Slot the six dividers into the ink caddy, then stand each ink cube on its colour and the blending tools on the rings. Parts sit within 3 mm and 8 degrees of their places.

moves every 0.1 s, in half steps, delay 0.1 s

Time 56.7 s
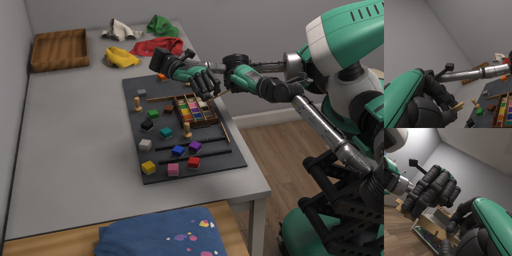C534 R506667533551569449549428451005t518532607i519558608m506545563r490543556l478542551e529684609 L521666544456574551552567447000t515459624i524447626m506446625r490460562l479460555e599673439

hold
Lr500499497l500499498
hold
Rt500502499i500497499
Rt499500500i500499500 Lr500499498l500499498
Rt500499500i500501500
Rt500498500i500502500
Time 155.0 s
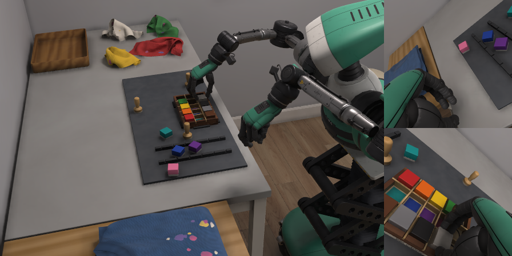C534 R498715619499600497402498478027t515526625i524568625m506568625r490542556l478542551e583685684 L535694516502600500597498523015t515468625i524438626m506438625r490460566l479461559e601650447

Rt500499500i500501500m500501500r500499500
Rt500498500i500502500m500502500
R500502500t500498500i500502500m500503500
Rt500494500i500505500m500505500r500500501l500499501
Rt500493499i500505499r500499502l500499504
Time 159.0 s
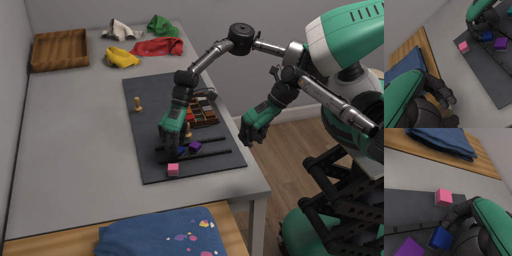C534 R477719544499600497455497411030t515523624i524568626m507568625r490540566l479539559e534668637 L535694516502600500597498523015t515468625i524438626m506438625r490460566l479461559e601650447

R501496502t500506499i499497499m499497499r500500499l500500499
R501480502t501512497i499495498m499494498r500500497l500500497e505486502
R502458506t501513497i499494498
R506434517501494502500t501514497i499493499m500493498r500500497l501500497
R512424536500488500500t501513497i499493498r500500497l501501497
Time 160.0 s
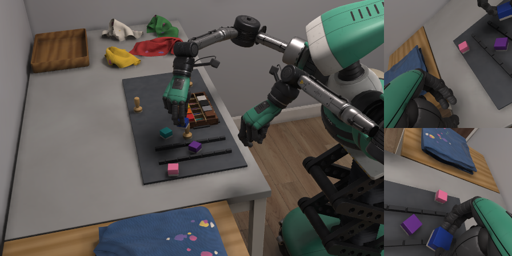C534 R483700562498600498474497404027t515524624i524567625m506566625r491540559l479540553e541666649 L535694516502600500597498523015t515468625i524438626m506438625r490460566l479461559e601649447

R528500601501464497500
R528500601501464497500r500501499l500501499
R530502600500462500500
R527512592500466500500
R521526578501472497500r500501499l500501499e526512529
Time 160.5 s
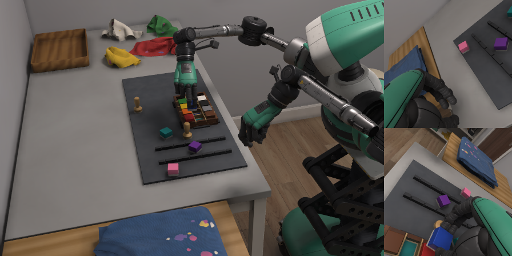C534 R490700588498600497507497400027t515524624i524567625m506567625r490541557l479541552e549672662 L535694516502600500597498523015t515468625i524438626m506438625r490460566l479461559e601650447

R514538548501482497500
R506540521502490499500
R502526506
hold
R500500500
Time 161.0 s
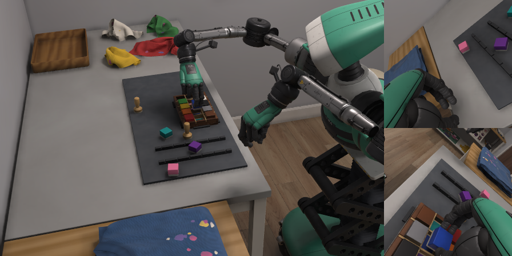C534 R493708599499600497522498402027t515524624i524567625m506567625r490542556l478542551e553675667 L535694516502600500597498523015t515468625i524438626m506438625r490460566l479461559e601650447

hold
R500502500
R501508497498496501500
R501516497496494501500
R501520497
R502522499
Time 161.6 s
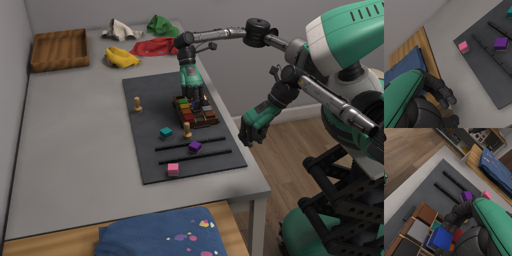C534 R493710599499600496524497403027t515524624i524567625m506567625r490542556l478542551e553676667 L535694516502600500597498523015t515468625i524438626m506438625r490460566l479461559e601650447

R502522499500498500500
R500520500t501510498i500495499m500495498r500501500
R500514500t500503500i500498500m500498500
R500508500t500499500i500501500m500501500r500499500
Rt500499500m500501500r500499500
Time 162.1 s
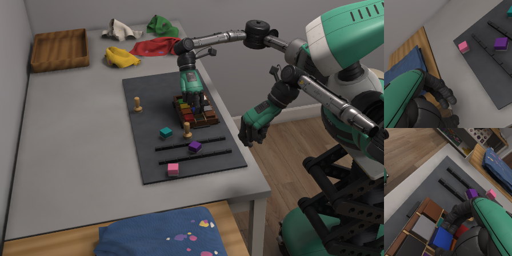C534 R493716599499600496525496403028t515524624i524567625m506567626r490543556l478542551e553677667 L535694516502600500597498523015t515468625i524438626m506438625r490460566l479461559e601650447

Rt500499500i500502500m500502500
R500500500t500498500i500503500m500503500
Rt500494500i500506500m500507500r500500501l500499501
Rt500496500i500506500r500498503l501497503
Rt500498500r500499506l500499504
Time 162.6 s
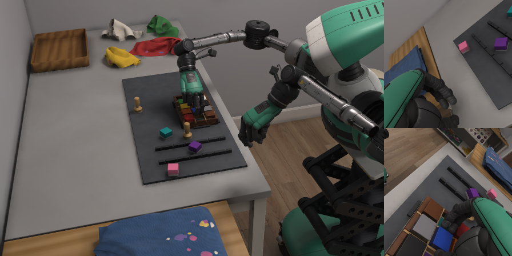C534 R493716599499600496525496403034t515521625i524570626m506570626r490542556l478542551e553678667 L535694516502600500597498523015t515468625i524438626m506438625r490460566l479461559e601650447

R502496499r500499504l500499503
R502480499r499501505l500500505
R500460496
R493442477500504500500r500501503l501500504
R488436453500506500500r500500502e473472470
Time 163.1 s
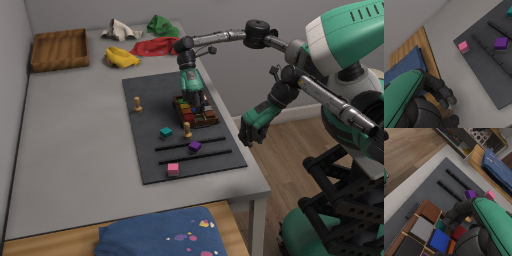C534 R493714599499600496525496403042t515518625i524575626m506575626r490541563l478539557e553677667 L535694516502600500597498523015t515468625i524438626m506438625r490460566l479461559e601650447

R483456429500506500500e464470458
R479478412501508502500r500499501
R475494402502510499500
R474496401500510500500
R476500400500510500500e465486436
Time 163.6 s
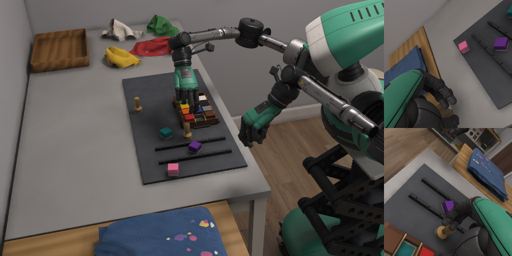C534 R488703579499600497519497402042t515518625i524575626m506575626r490540566l479539560e544671655 L535694516502600500597498523015t515468625i524438626m506438625r490460566l479461559e601650447

R477498402501510502500e468486433
R474498401501510502500e469486426
R474500401500510500500e472492421
R474500401500510500500e477492417
R476498400499510503500e482492415
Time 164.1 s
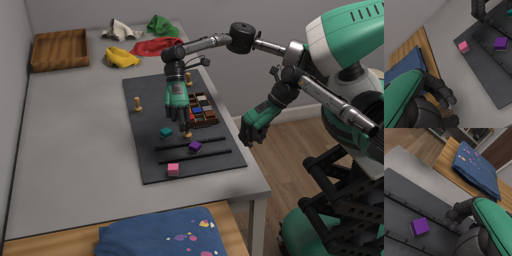C534 R482703553500600498510498401042t515518625i524575626m506575626r490540566l479539560e534668636 L535695516502600500597498523015t515468625i524438626m506438625r490460566l479461559e601650447

R477498402499510503500e486494409
R476500404499510503500
R478520414501508502500
R482538430501506502500
R488546458
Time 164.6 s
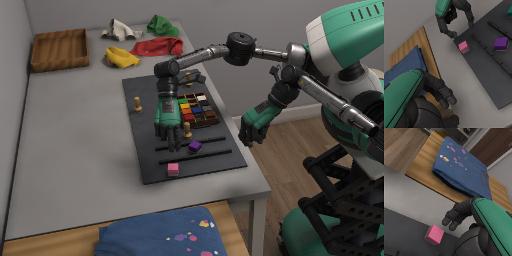C534 R476704528500600498501498400042t515518625i524575626m506575626r490540566l479539560e531667611 L535694516502600500597498523015t515468625i524438626m506438625r490460566l479461559e601650447

R495542482498502501500
R499524498
R500508500
R500500500
hold
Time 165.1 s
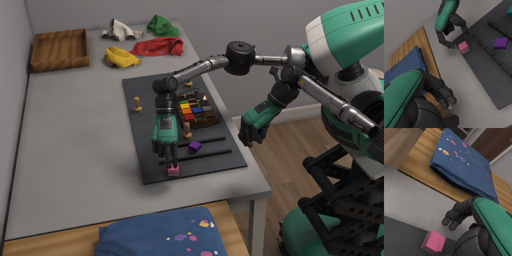C534 R474712522500600497500497400042t515518625i524575626m506575626r490540566l479539560e530672605 L535694516502600500597498523015t515468625i524438626m506438625r490460566l479461559e601650447

hold
R500508500
R500518500
R500524500
R500522500t500503500i500497500m500496500
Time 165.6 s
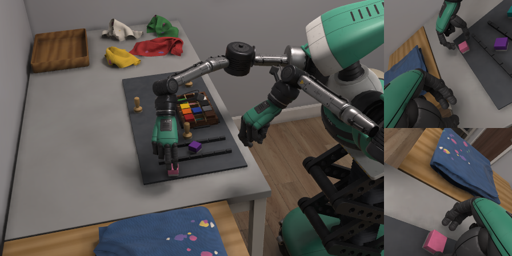C534 R474714522500600497500497400042t515518625i524575626m506575626r490540566l479539560e530673605 L535694516502600500597498523015t515468625i524438626m506438625r490460566l479461559e601650447

R500518500t500506500i500494500m500494500e500500500
R500512500m500494500e500498500
Rt500505500i500494500m500494500
Rt500505500i500494500m500494500
Rt500499500i500494500m500499500
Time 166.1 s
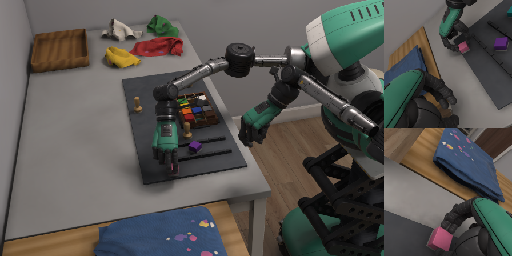C534 R474719522500600497500497400030t515523625i524569626m506569626r490540566l479539560e530674606 L535694516502600500597498523015t515468625i524438626m506438625r490460566l479461559e601650447

Rt500504499i499498499m500497498
R501496502t501510498i499497499m500496498r500500498l500500498
R501478504t502516496i499496498m500494497r500500497
R502454506r500500497l501500497
R504432522i499493499m499493498r500500497
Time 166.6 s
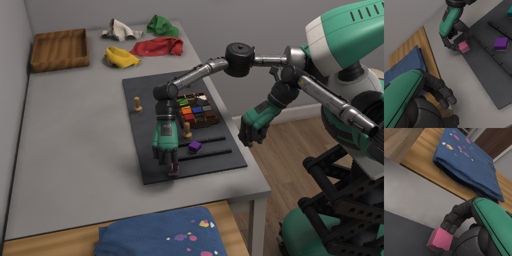C534 R474717522500600497500497400028t515524624i524567625m507567625r490540564l479539558e530673606 L535694516502600500597498523015t515468625i524438626m506438625r490460566l479461559e601650447

R508422542500498500500t501513497i499493498r500500497l501501498
R510436571500494500500r500500497l500500498e505468562
R514458593500494500500
R517480605501494497500r500501497l500500498
R518494609501492497500
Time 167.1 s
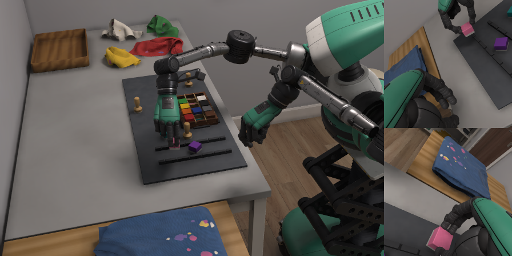C534 R476701536499600497502497400027t515525624i523567625m506567625r490540560l479539555e531666619 L535694516502600500597498523015t515468625i524438626m506438625r490460566l479461559e601650447

R518500609500492500500t500514497r500501497l500501498e521504593
R518502609500492500500e528504590
R518500609501492497500e528510577
R518502609501492497500r499501499l500501499e530514572
R516500609499492498500e536510570
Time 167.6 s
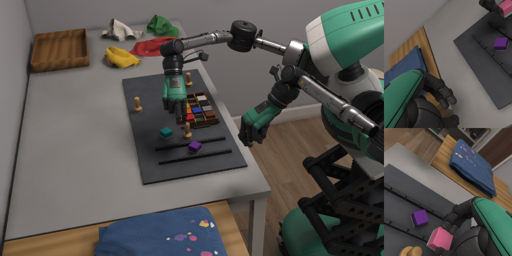C534 R481700564499600497509497400027t515525624i523567625m506567625r490541557l479540552e537668643 L535694516502600500597498523015t515468625i524438626m506438625r490460566l479461559e601650447

R516500609499492498500
R518500609502492499500
R518502609502492499500
R518500609502492499500
R518502607499492498500e538510543
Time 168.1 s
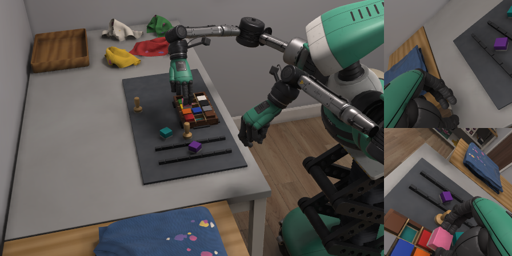C534 R485700590499600497515498401027t515525624i523567625m506567625r490542556l478541551e547671660 L535694516502600500597498523015t515468625i524438626m506438625r490460566l479461559e601650447

R515512601499494498500e533510536
R514524587502494499500e531514531
R509536557502496499500e521514522
R505540524
R500526506
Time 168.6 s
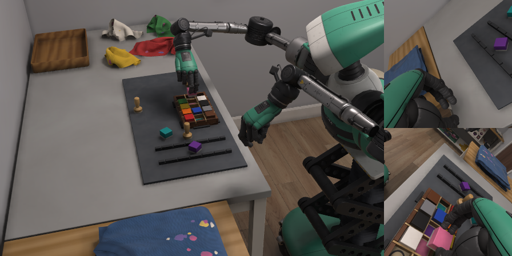C534 R489705616499600497521497402027t515525624i523567625m506567625r490542556l478541551e556675669 L535694516502600500597498523015t515468625i524438626m506438625r490460566l479461559e601650447

R501508502
hold
hold
R499508498500498500500
R500516496499494498500
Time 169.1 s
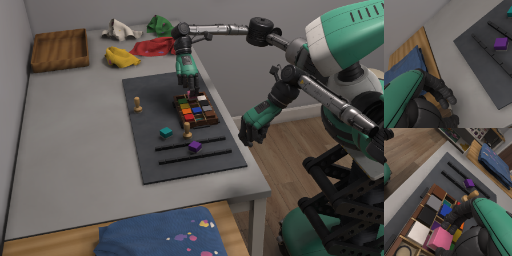C534 R489709617499600497521498402027t515525624i523567625m506567625r490542556l478541551e557676670 L535694516502600500597498523015t515468625i524438626m506438625r490460566l479461559e601650447

R501522497
R502522499
R500520500
R500520500t500511497i500495499m500495498r500501500
R500516500t500504500i500498500m500498500
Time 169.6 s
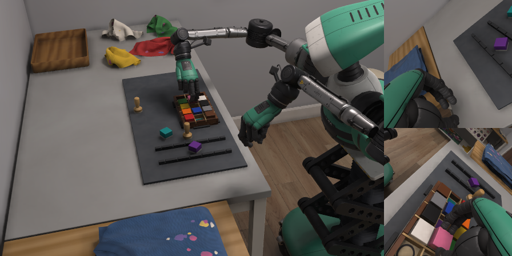C534 R489714617500600497524497403027t515525624i523567625m506567625r490542556l478541551e556677670 L535694516502600500597498523015t515468625i524438626m506438625r490460566l479461559e601650447

R500510500t500499500i500501500m500501500r500499500
Rt500499500i500501500m500501500r500499500
Rt500498500i500502500m500502500
Rt500498500i500503500m500502500
Rt500495500i500506500m500507500r500500501l500499501
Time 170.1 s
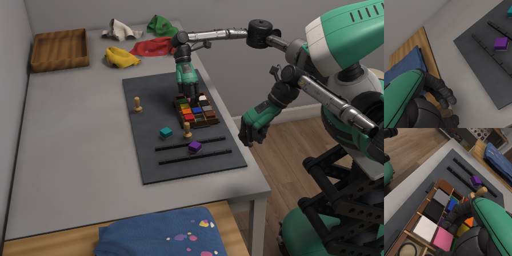C534 R489716617500600497524497403031t514523625i524568625m506568626r490542556l478541551e556678670 L535694516502600500597498523015t515468625i524438626m506438625r490460566l479461559e601650447

Rr500500502l500499504
Rt501497500r500499506l500499503
R502498499r500499504l501498504
R502490499i500501500l501498503
R500480500r500500502l501499503
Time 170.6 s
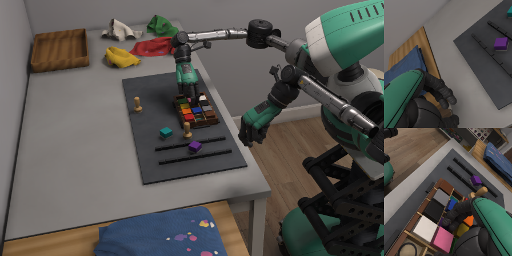C534 R489716617500600497524497403042t515518625i524575625m506576626r490540561l478540555e556678670 L535694516502600500597498523015t515468625i524438626m506438625r490460566l479461559e601650447

R500474500r500500502
R501474497500502500500t500501500r500500502l501500502
R501482497r500500502
Rr500500502l500501501
Rr500500502
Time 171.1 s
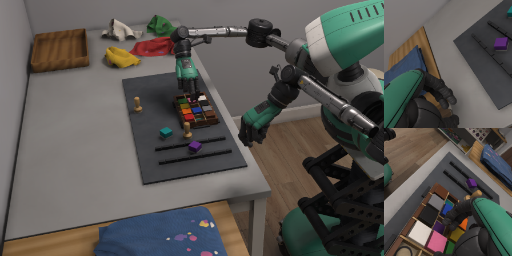C534 R490711616500600497523497403042t515518625i524575625m506576626r490540564l479538559e556677670 L535694516502600500597498523015t515468625i524438626m506438625r490460566l479461559e601650447

hold
hold
Rt499497500i499504501m500496498
Rt499489501i497513502m499483488
Rt500478500i496523500m499472471
Rt500474498i494521498m500476461
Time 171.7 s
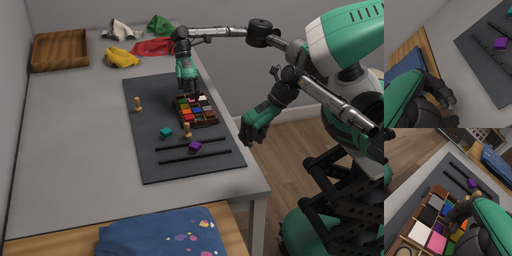C534 R489711616500600497523497403047t514512625i522585627m505563618r490540566l478539559e556677670 L535694516502600500597498523015t515468625i524438626m506438625r490460566l479461559e601650447

Rt501480498i494516497m501487467
Rm501496479
Ri498504499
Rm500499495
R500498500t500506501i500498500
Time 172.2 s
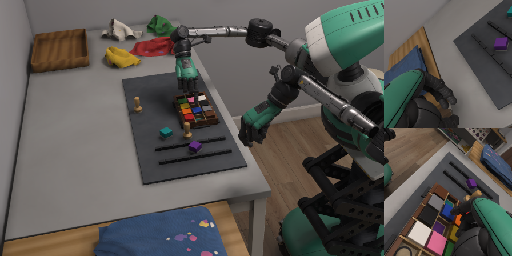C534 R489711616500600497523497403072t515488623i515606624m506544576r490540566l478539559e556677670 L535694516502600500597498523015t515468625i524438626m506438625r490460566l479461559e601650447

R499490487500504500500t500512502i500493502m500500499
R500484472500510500500t500514500i500489501
R503488452500518500500t500513496i500490500
R503494435500524500500t500511490i500493498e499490498
R502498426500526500500t500512484i500492490
